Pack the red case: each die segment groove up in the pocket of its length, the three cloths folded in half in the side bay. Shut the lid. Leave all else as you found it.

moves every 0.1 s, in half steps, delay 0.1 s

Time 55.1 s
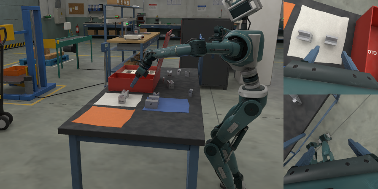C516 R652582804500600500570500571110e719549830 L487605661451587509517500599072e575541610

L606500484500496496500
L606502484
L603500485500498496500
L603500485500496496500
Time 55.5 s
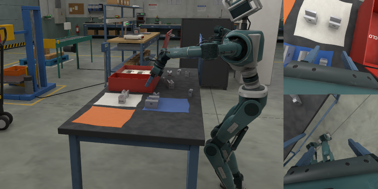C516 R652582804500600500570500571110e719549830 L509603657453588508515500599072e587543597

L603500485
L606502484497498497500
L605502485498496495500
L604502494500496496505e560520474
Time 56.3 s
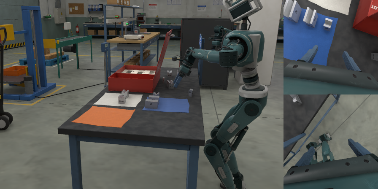C516 R652581803500600500570500571110e719550830 L553603658457590504509500600082e604548586

L515502603501494494500e381452596
L512500602501492494506
L514502602501492492500
L514502607501494494505
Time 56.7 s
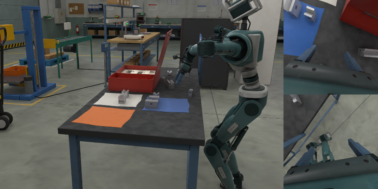C516 R652582804500600500570500571110e719550830 L557603679460592501504500600093e579540605

L514502607501494494500
L514502607501494494506e448482621
L513502604501494494500
L513502604501494494505
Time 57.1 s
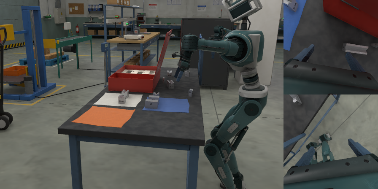C516 R652582804500600500570500571110e719550830 L559604702465594499498500600104e564535631

L511504603501494494500
L505508596502494495500
L490520568502496496500
L474532534e498514530
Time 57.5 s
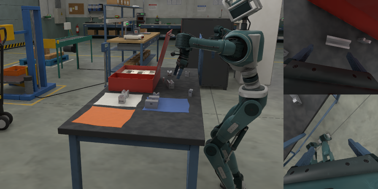C516 R652582804500600500570500571110e719550830 L561605724469595498494500600109e560536654

L468532512
L474524504
L487514501
L494504499
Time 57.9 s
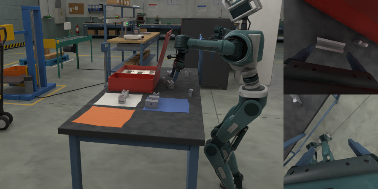C516 R652582803500600500570500571110e719549830 L557610729470595498493500600109e559539658

hold
hold
L498508499
L494518499
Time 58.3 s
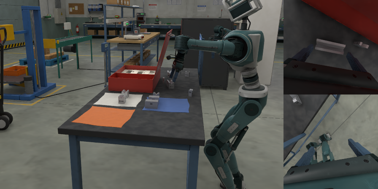C516 R652582804500600500570500571110e719549830 L555612728469595498493500600109e559539658

L488530497
L486536496
L488536497
L490528498
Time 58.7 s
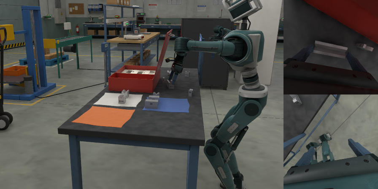C516 R652582804500600500570500571110e719549830 L553617728469595498493500600109e559543658

L492520499
L494514499
hold
hold
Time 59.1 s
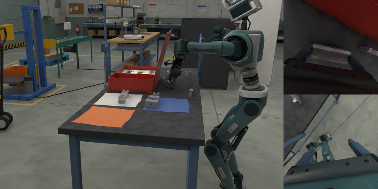C516 R652582804500600500570500571110e719549830 L551622728469595498493500600109e559545658

L500500500500500500460
L500500500500500500460
L500500500500500500460
L500500500500500500460
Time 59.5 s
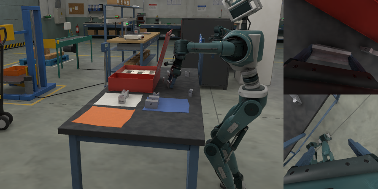C516 R652582804500600500570500571110e719549830 L551622728469595498493500600101e559546658

L500500500500500500490
L500500500500500500490
L500500500500500500490
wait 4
L513482499
L528462497e501474498
L542430495e502456495
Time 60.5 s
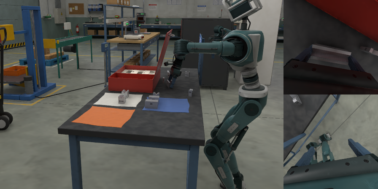C516 R652582804500600500570500571110e719550830 L552622727470595497493500600100e559546658

L551408483501502503500
L538422454501504503500
L513448421502506501500
L496476400500506500500
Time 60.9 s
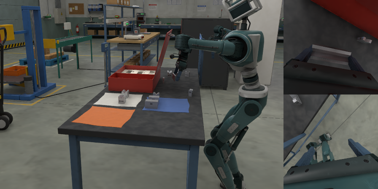C516 R652582804500600500570500571110e719550830 L561608723469595499495500600100e560537653

L487486396499506502500e525494389
L485490397499506502500e536496385
L485488397500506500500e547506379
L484490394500506500500e559514382
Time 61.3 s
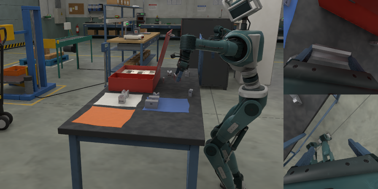C516 R652582804500600500570500571110e719550830 L559605701469595500500500600100e565536629

L485490395499506502500e569518389
L485490395499506502500e582520394
L485490395499506502500e592524401
L485490395500506500500
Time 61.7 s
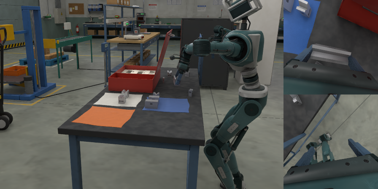C516 R652582803500600500570500571110e719550830 L556604679469595502504500600100e580540604

L482490398500508500500
L467490407499508502500
L446490424499506502500
L422490454499504502500
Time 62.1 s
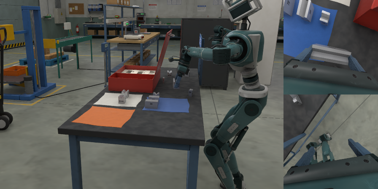C516 R652581803500600500570500571110e719550830 L552604657469595504510499599100e601547588

L404492484498504499500
L396490502499504502500
L395488506499504502500
L395488506499504502500e441474544
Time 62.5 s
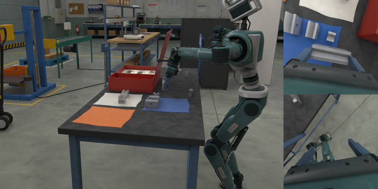C516 R652582803500600500570500571110e719550830 L532604651470595504513500599100e596546590

L394488507
L394488507501504503500
L398492507
L407512507501502503500
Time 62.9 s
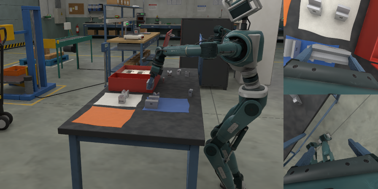C516 R652582803500600500570500571110e719550830 L510604652470595505516500599100e583541600

L424536508499502502500
L458552505e470508539
L485552504
L500542504
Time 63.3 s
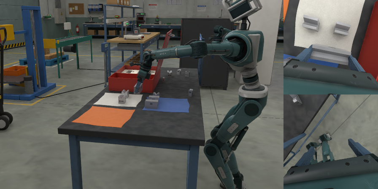C516 R652582803500600500570500571110e719550830 L494612652470595505518500598100e574542611

L502532505502500501500
L501520503
L502510501
hold
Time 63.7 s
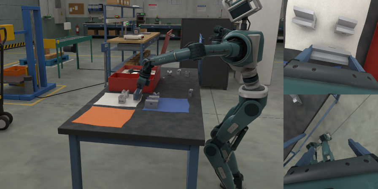C516 R652582803500600500570500571110e719550830 L494621652470595506518500598100e572545613

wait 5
L502490501
hold
hold
hold
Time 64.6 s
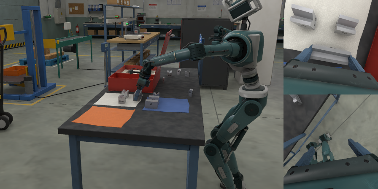C516 R652582803500600500570500571110e719550830 L494622653470595506518500598100e572546613

L502498501500500500510
hold
hold
L502504496
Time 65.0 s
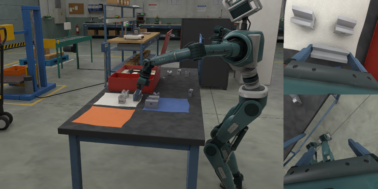C516 R652582804500600500570500571110e719550830 L494621653469595506518499598110e572546613

hold
hold
hold
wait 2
L500504500
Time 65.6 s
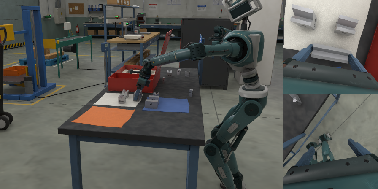C516 R652582804500600500570500571110e719550830 L494621653470595506518500598110e572546613

hold
hold
hold
L507478499
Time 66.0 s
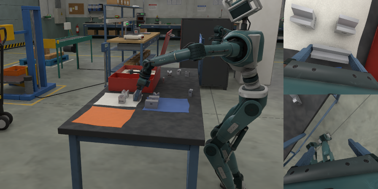C516 R652582804500600500570500571110e719550830 L494622653470595506518500598110e572546613

L517454497
L531430494499500502500
L548422495499500502494
L571438497501500503500
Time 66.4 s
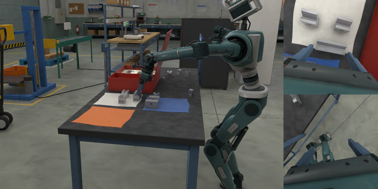C516 R652582804500600500570500571110e719550830 L499611652469595505518500598109e575543609

L594466496500498504494e560498439
L603486495500498504500e567506438
L606494499502498505494
L606496499502498505500
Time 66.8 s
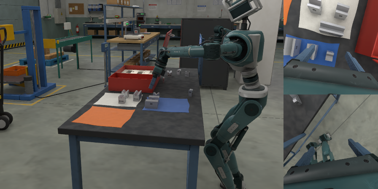C516 R652582804500600500570500571110e719550830 L518604651465594506517500599095e588543596

L607496500500498504494
L607496502500498504500
L603498509500498504496
L586498538500498504500
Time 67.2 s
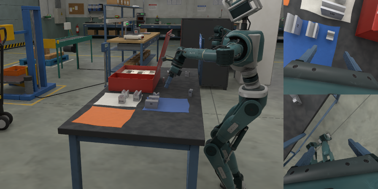C516 R652582804500600500570500571110e719550830 L541603652461592506515500599083e602548587

L563500570501498503497
L537504593501498503500
L519504605502500501497e395466569
L510504610502500501500e387458592
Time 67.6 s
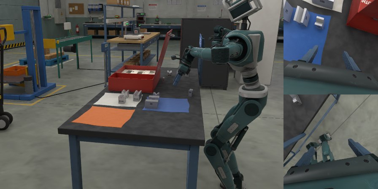C516 R652582804500600500570500571110e719550830 L553603667458591505513500599077e597546590

L508502609
L508504609
L509504607502500501495
L509502607501498503500
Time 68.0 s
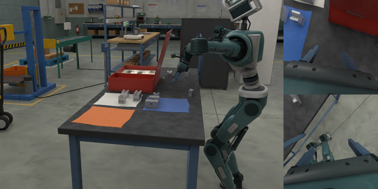C516 R652582804500600500570500571110e719550830 L554603690457590505513500599073e574539611

L509502607501498503497e446486625
L509502607e460490620
L509502607501500503497e471492619
L509502607
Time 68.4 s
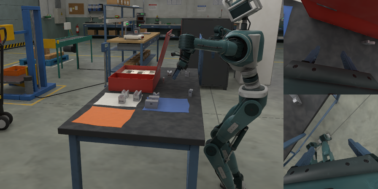C516 R652582804500600500570500571110e719550830 L556604713456590505512500599066e562536637

L510504610502500501497
L510504610502500501500
L509502607501500503497
L504504605e514506601
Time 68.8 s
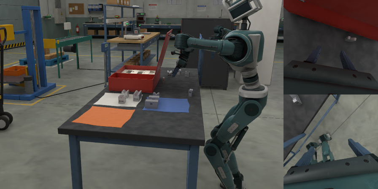C516 R652582804500600500570500571110e719550830 L558605733455589505511500599063e560537661

L493510600501500503500e519506590
L460524574
L432536544
L429544521
